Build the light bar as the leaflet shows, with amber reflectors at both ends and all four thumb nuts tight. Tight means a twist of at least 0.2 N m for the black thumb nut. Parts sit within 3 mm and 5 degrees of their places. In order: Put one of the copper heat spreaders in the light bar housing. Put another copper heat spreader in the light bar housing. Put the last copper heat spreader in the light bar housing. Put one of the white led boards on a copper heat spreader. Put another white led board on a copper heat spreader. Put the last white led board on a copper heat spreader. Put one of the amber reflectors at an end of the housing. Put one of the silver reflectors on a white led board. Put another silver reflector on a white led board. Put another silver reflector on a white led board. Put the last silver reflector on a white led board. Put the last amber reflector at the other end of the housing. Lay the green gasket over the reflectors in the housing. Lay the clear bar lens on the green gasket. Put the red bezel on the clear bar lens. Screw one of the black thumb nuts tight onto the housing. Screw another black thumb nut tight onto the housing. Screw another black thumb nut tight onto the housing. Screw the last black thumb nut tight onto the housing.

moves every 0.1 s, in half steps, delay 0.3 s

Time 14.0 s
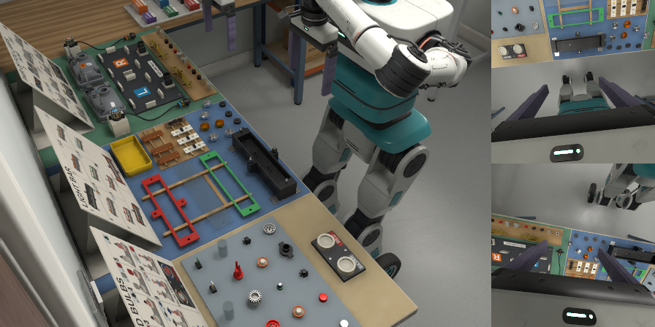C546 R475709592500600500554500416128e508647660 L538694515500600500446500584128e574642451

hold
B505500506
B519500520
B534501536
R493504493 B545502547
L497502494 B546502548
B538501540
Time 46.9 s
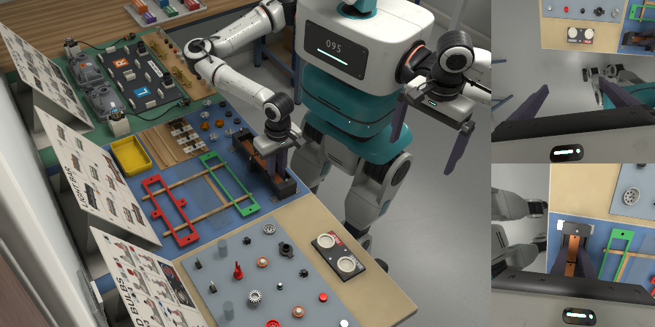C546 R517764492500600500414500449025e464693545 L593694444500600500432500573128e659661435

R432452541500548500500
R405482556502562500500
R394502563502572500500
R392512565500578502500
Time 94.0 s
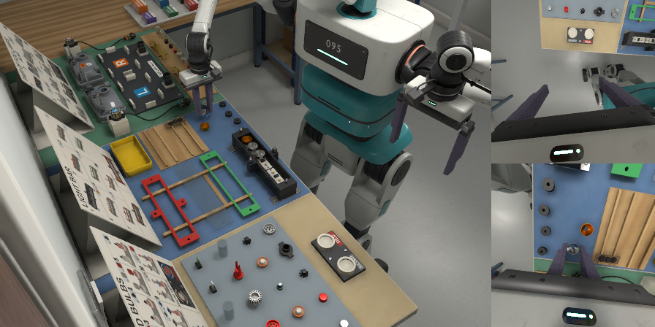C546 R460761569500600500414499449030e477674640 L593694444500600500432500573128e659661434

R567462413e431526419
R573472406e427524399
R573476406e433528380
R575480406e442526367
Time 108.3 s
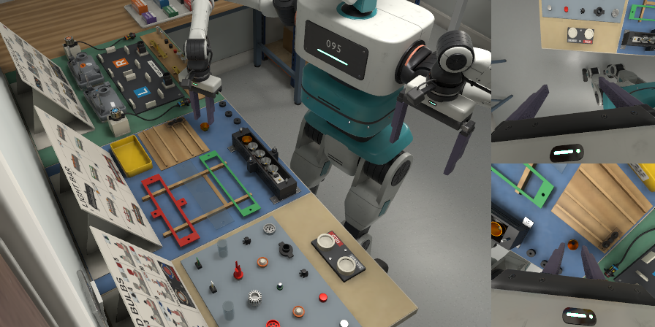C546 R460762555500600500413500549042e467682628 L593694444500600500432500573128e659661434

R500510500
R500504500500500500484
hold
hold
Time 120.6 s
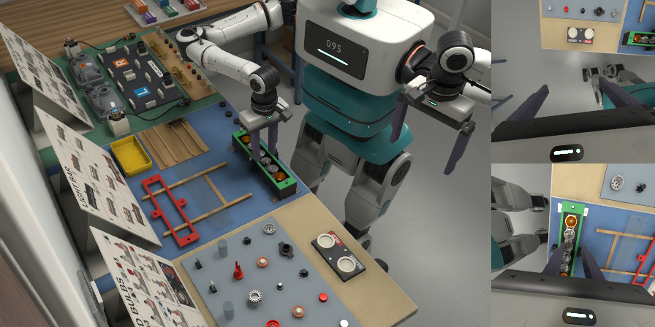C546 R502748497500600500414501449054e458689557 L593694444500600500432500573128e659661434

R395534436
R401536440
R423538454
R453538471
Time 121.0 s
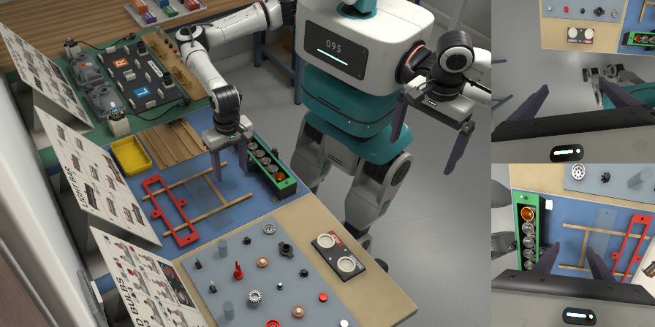C546 R478754483501600501414501449070e458689555 L593694444500600500432500573128e659661434

R478528486
R493514495
hold
hold
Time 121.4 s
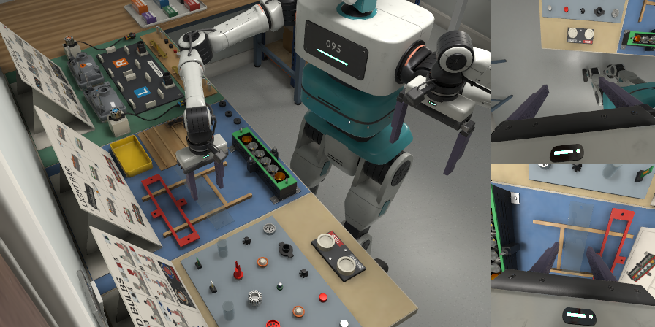C546 R467761476501600501414501449070e460691551 L593694444500600500432500573128e659661435

R500502500
R500518500
R500532498
R500530498
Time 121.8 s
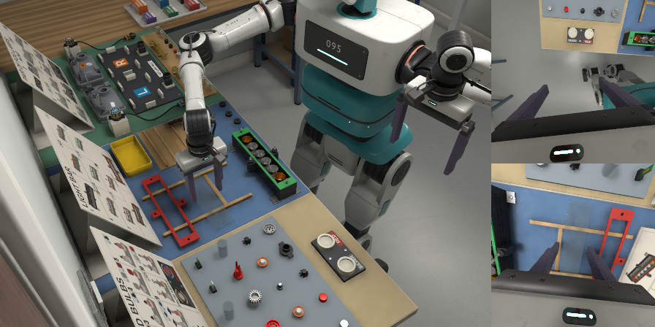C546 R467762476500600500414500449070e460691551 L593694444500600500432500573128e659661435

R500518500
R500508500
R500504500498500500481
hold
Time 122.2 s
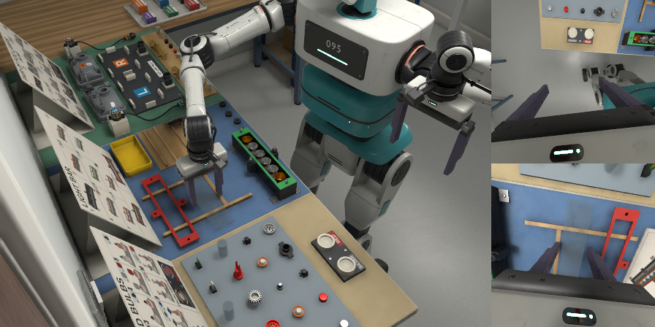C546 R466768476500600500414500449070e461694551 L593694444500600500432500573128e659661434

hold
hold
hold
hold
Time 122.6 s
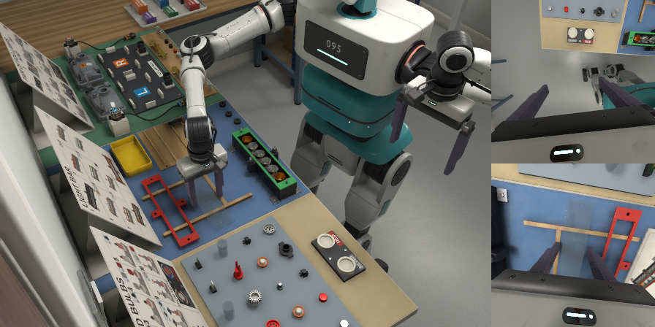C546 R467768476500600499414500449062e461694551 L593694444500600500432500573128e659661435

R500494500
R502472500
R509446505500500500490
R536438522
R567444541
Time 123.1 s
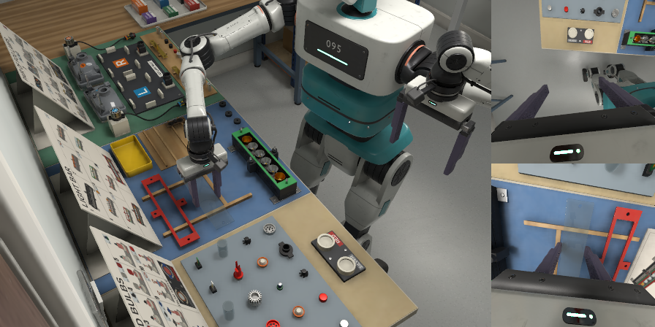C546 R467767476500600499414500449058e461693551 L593694444500600500432500573128e659661434

R590458555502500500500
R603468562
R609474565
R609478567
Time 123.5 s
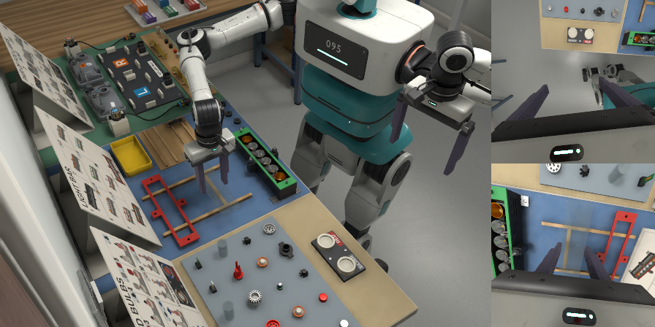C546 R477755482499600499414499449058e458689556 L593694444500600500432500573128e659661434

R601482562
R588490553
R562506536
R532518519
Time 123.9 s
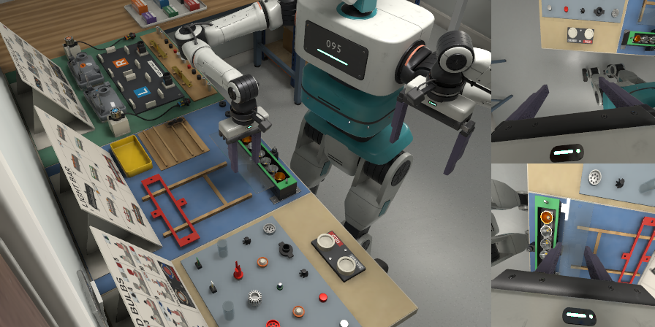C546 R500749496499600499414499449058e457689558 L593694444500600500432500573128e659661434

R513516507
R504508502
hold
hold
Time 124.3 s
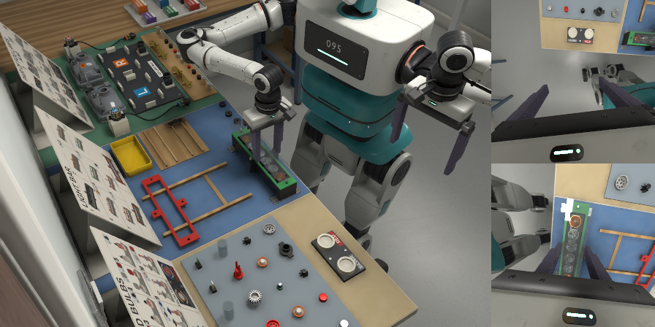C546 R511751502500600500414500449058e458692556 L593694444500600500432500573128e659661435

R500502500
R498504500
R498506500
R500508500
R500510500
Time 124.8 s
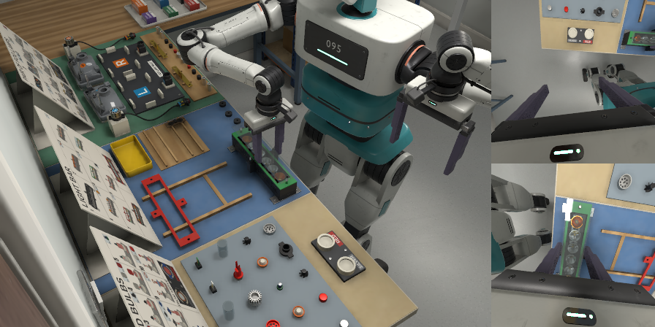C546 R511752502500600500414500449058e458692556 L593694444500600500432500573128e659661435

R500510500
R500510500
R500510500500502502500
R500510500
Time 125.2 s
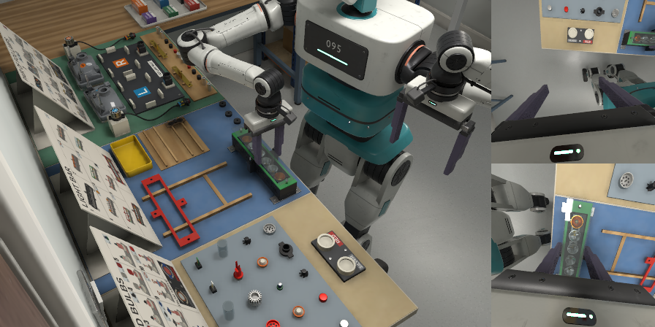C546 R511754502500600500414500449058e459693556 L593694444500600500432500573128e659661435

R500510500
R500512500
R500512500
R500510500
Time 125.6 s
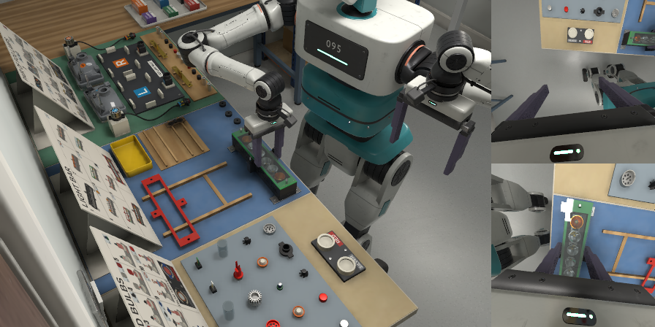C546 R511756502499600500414499449058e459694556 L593694444500600500432500573128e659661434

R500512500
R500500500500500500500
hold
hold
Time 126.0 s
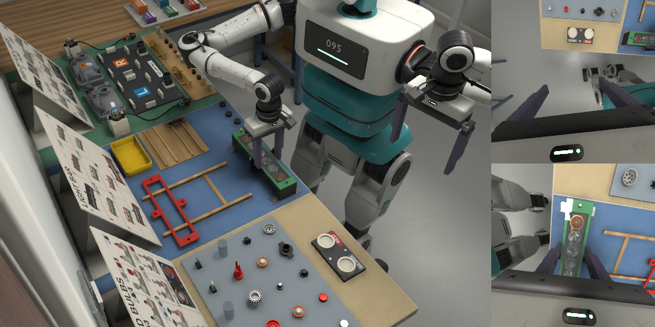C546 R511757502500600500414500449058e459695556 L593694444500600500432500573128e659661434

hold
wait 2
R500500500500500500511
hold
hold
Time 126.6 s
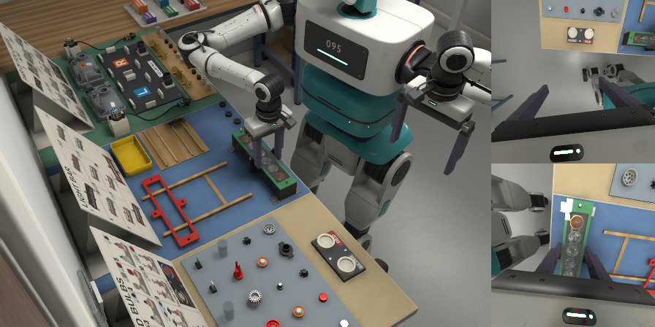C546 R511757502500600500414500449058e459695556 L593694444500600500432500573128e659661434

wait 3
R500498500
R494482497
R483464490
R455466472
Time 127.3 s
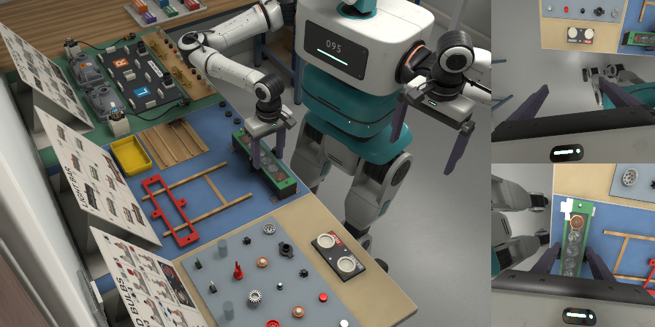C546 R511757502500600500414500449069e459695556 L593694444500600500432500573128e659661435

R425480455
R406494443
R399504440
R397508438
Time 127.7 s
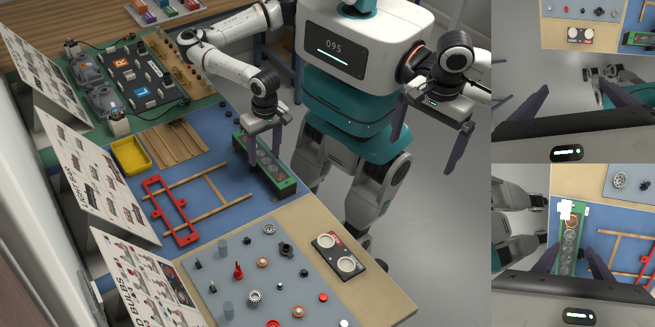C546 R504751498500600500414500449069e458690557 L593694444500600500432500573128e659661434

R397510438
R397510438
R397510438
R397510436
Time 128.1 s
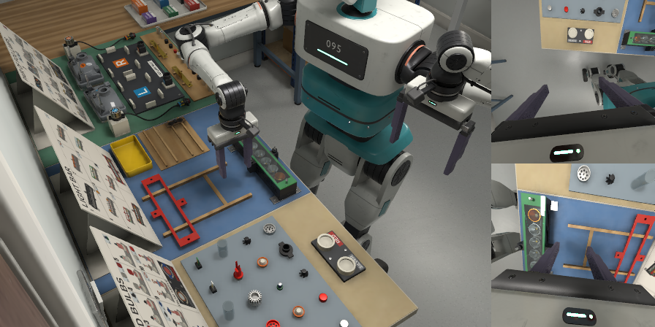C546 R482752485501600500414501449069e458689555 L593694444500600500432500573128e659661435

R399512438
R412516445
R425522451
R442528464
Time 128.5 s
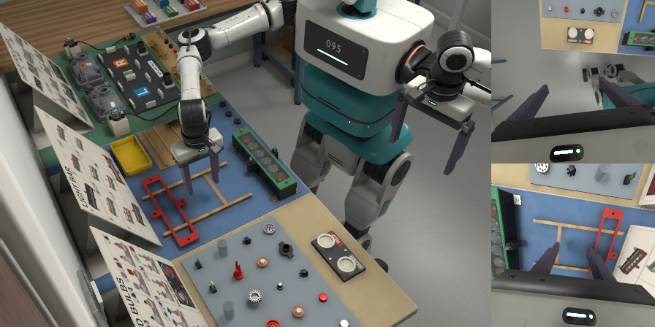C546 R459754472501600501414501449069e463687545 L593694444500600500432500573128e659661435

R466534479
R485530489
hold
hold
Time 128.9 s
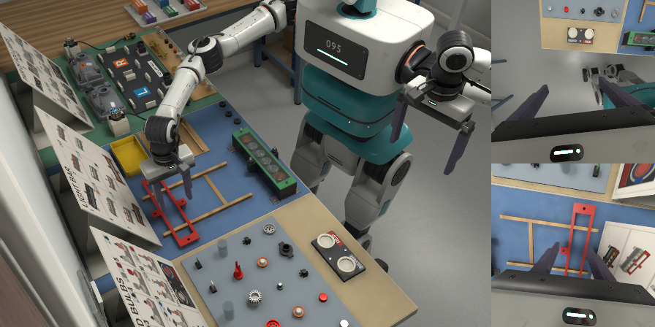C546 R445759463501600500414501449069e471687533 L593694444500600500432500573128e659661435

hold
R500518498
R500536498
R502532498
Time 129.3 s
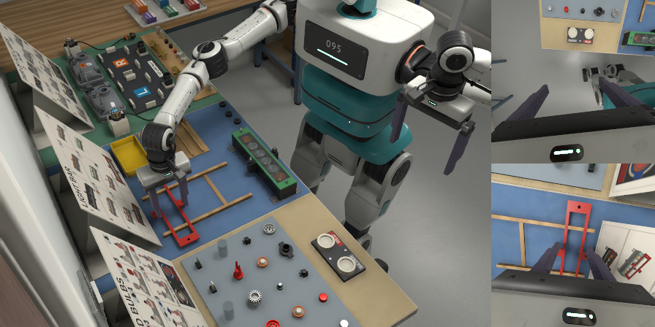C546 R444762463500600500414500449069e472688532 L593694444500600500432500573128e659661435

R500520500
hold
R500504498500500500483
hold
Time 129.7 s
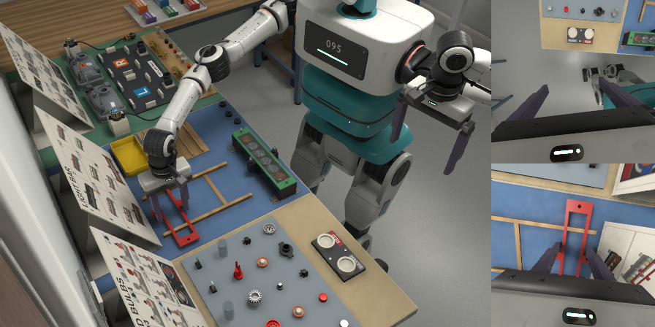C546 R444767462500600500414500449069e474690531 L593694444500600500432500573128e659661434

hold
hold
hold
hold
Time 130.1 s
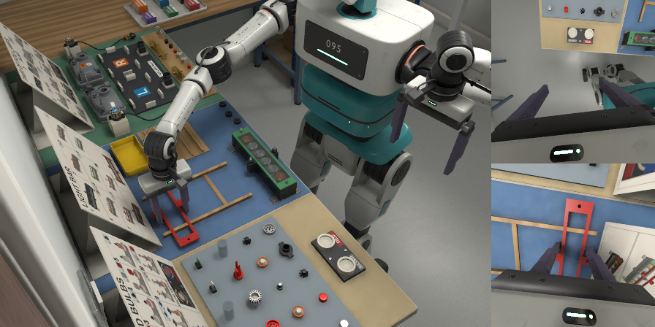C546 R444768462500600500414500449068e474691530 L593694444500600500432500573128e659661434

R500494500
R500472502500500500490
R506448503
R526446515
R547456527
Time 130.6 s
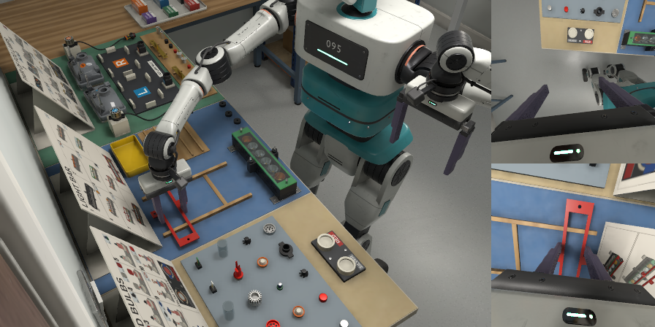C546 R444767462500600500414500449058e473689531 L593694444500600500432500573128e659661434

R562464540
R582472550
R596478559
R605482564
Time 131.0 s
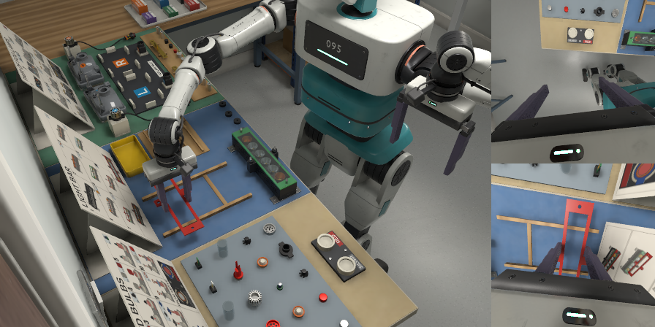C546 R451756466499600499414499449058e464687542 L593694444500600500432500573128e659661434

R607482565
R609482565
R609480565
R609480565
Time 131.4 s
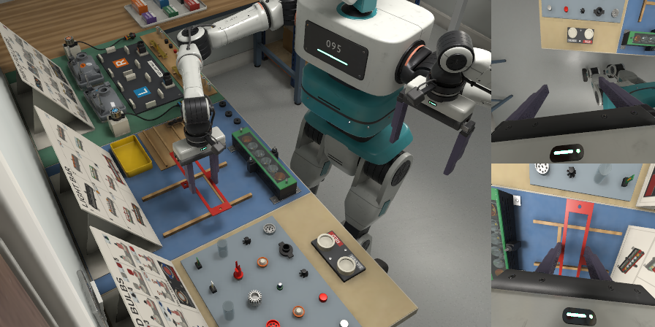C546 R471751479499600499414498449058e458687554 L593694444500600500432500573128e659661434

R609484563
R601494560
R588506551
R558520534
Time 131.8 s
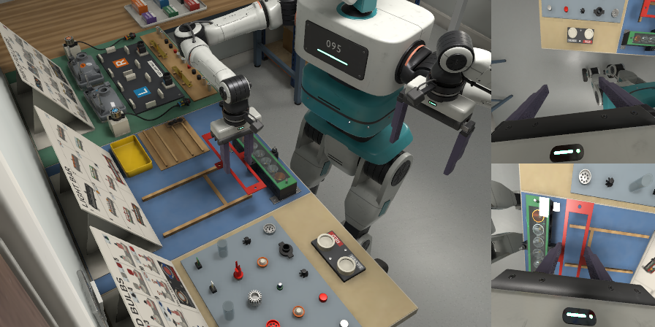C546 R495747493499600499414499449058e457688557 L593694444500600500432500573128e659661434

R528528515
R511522505
hold
R500502498
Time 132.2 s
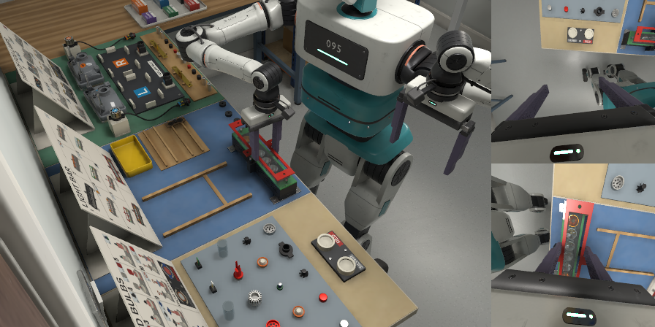C546 R510749502499600500414499449058e458691556 L593694444500600500432500573128e659661435

hold
hold
hold
R502500500
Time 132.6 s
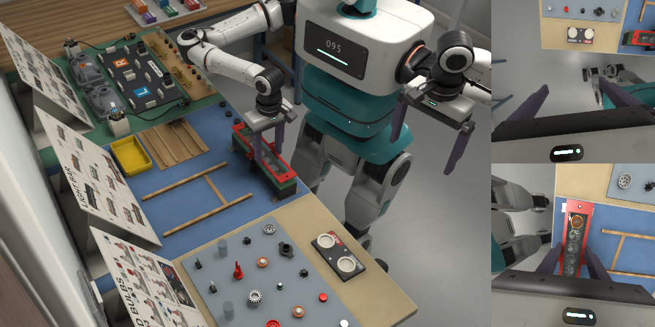C546 R511752502500600500414500449058e458692556 L593694444500600500432500573128e659661435

R502504498
R502508498
R502508500
R500510500
R500510500
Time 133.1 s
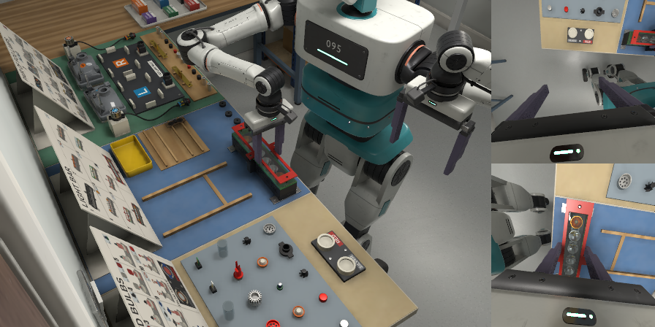C546 R511752502500600500414500449058e459692555 L593694444500600500432500573128e659661435

R500510500
R500510500
R500510500
R500510500
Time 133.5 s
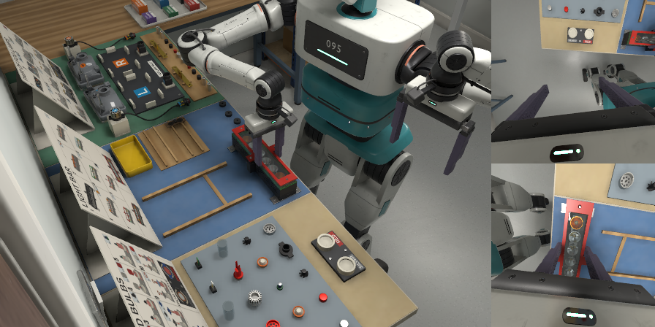C546 R511754502500600500414500449058e459693556 L593694444500600500432500573128e659661435

R500510500
hold
hold
hold
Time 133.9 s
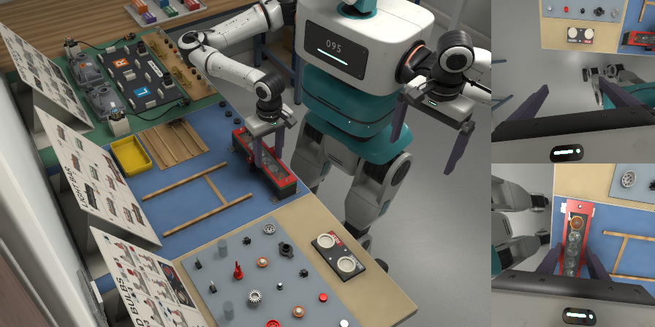C546 R511756502500600500414500449058e459694556 L593694444500600500432500573128e659661434

R500512500
hold
R500500500
hold
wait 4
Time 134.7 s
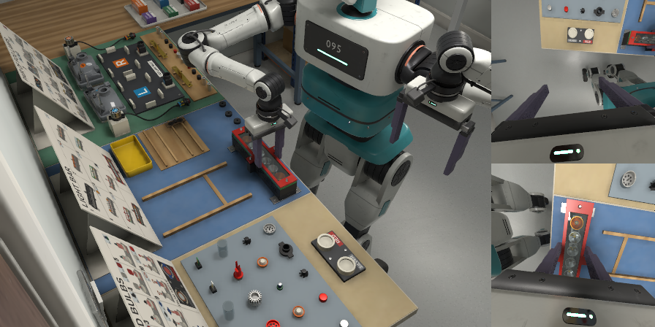C546 R511756502500600500414500449058e459694556 L593694444500600500432500573128e659661434

R500500500500500500511
hold
hold
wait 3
R500494500500500500468
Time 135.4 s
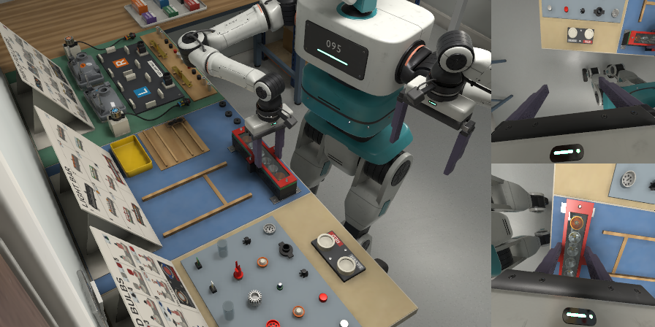C546 R511756502500600500414500449069e459694556 L593694444500600500432500573128e659661435

R500474500
R500452500
R500438500
R500436500
R500448500e497456492
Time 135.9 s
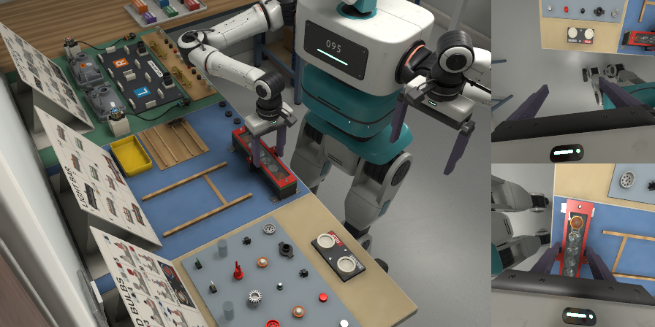C546 R511752502500600500414500449069e459691555 L593694444500600500432500573128e659661435

R500468500e496454496
R500486500e498470498
Re500494500
hold
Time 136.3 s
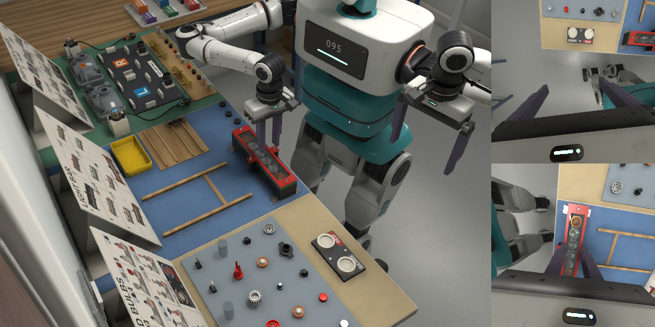C546 R511739502500600500414500449037e458682554 L593694444500600500432500573128e659661434

hold
L500502500
hold
B500500493
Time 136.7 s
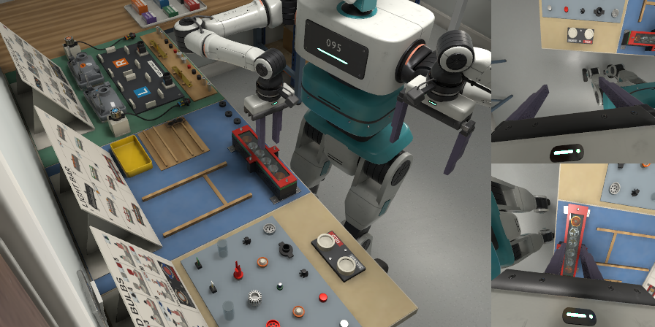C546 R511739502500600500414500449037e458681554 L593694444500600500432500573128e659661434

B500500477
B500500460
R498500502 B500500448
L498500500 B500500445
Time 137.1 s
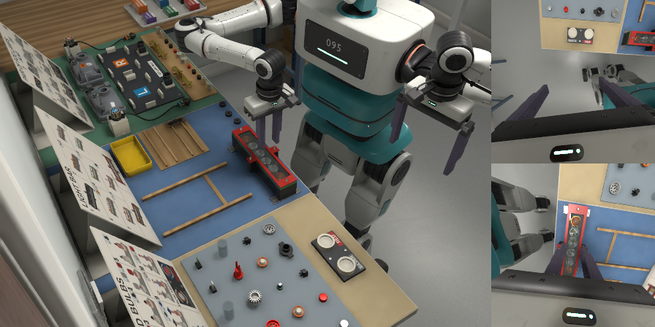C546 R511739503500600500413500451037e458681557 L592694443500600500433500574128e656661432

L498500500 B500500451
B500500465
B500500483
R502500498 L504500500
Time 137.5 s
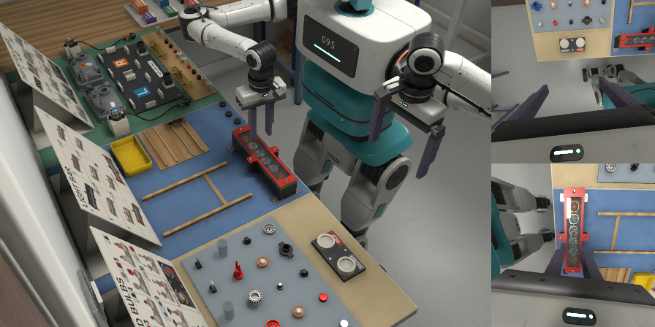C546 R505739514500600500406500465037e461681576 L575694443500600500445500584128e637661422

hold
hold
hold
R491500527500476500500
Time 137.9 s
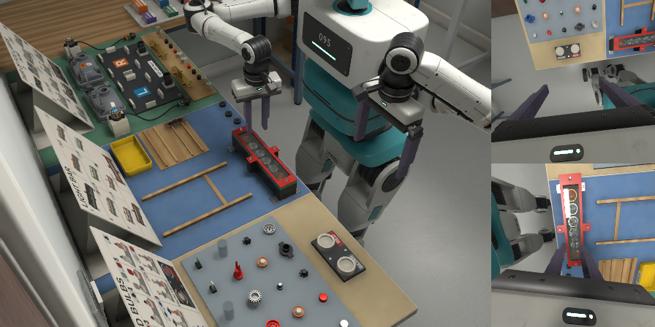C546 R503739518500600500405500469037e462681580 L571694443500600500449500586128e634661420

R481502554500448500500
R475506573500424500500
R472510579500408500500
R474514579502400500500
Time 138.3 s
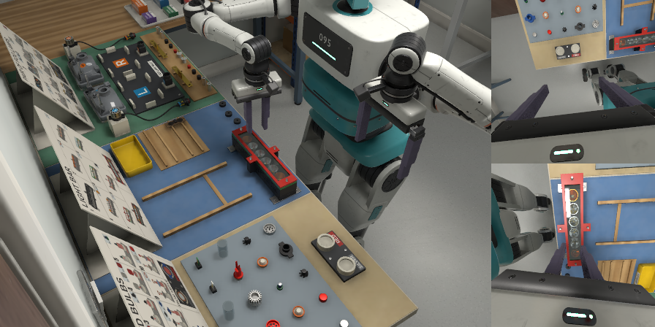C546 R502739521500600500410500457037e461681586 L571694443500600500449500586128e634661420

R475522575502398500500
R477538569502398500500
R478554563502402500500
R484572544502418502500
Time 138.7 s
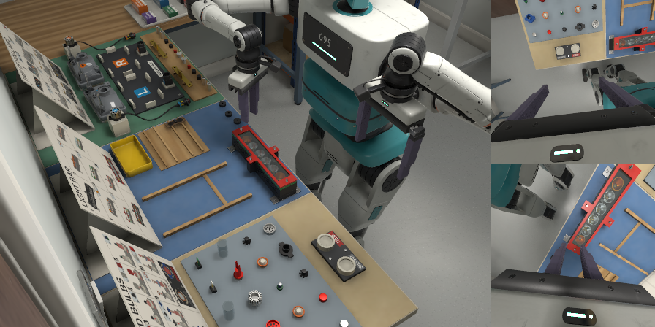C546 R496741538500600499458499409037e463683608 L571694443500600500449500586128e634661420

R492584523500438502500
R499572508500466500500e509522511
R498550502500488500500
R500526500
